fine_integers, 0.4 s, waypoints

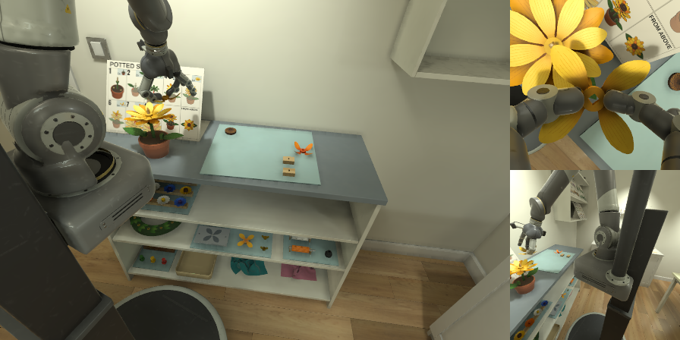R 496 185 241, 25 26 -93, 92 -36 15, 18, tips 0 -23 158, 30 95 176, 0 18 160, -30 95 176. Base. Camera -149 -453 608, 72 31 -62, 44 -90 5
49636,18509,24138,-24760,-17355,-5497,1774,0,-2271,15805,3034,9459,17563,0,1833,16018,-3034,9534,17610,0,0,0

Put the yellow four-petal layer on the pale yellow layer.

47486,24505,21875,-23912,-16734,-5169,327,0,-1775,15590,3034,9469,17554,0,1088,15625,-3034,9498,17626,2,0,-1
